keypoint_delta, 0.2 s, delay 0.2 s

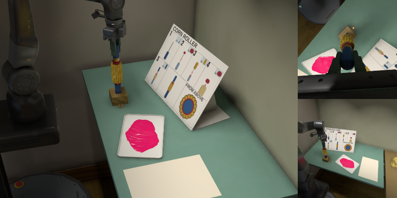R -138 873 1539, 1 100 0, 40 0 92, 25. Base. Camera 1125, 0 59 81, 100 0 0

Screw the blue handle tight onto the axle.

R501499500479501532515501467 B500500500
